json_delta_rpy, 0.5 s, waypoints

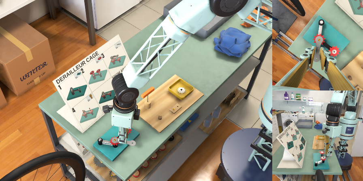R 762 -458 102, 2 -3 -100, -84 -54 0, 18. Camera 1329 122 1385, -48 -43 -77, -68 74 1

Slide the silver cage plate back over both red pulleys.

{"arm": {"position": {"x": 0.0, "y": 0.0, "z": -14.0}, "rotation": {"roll": 0.0, "pitch": -0.1, "yaw": 0.1}}}
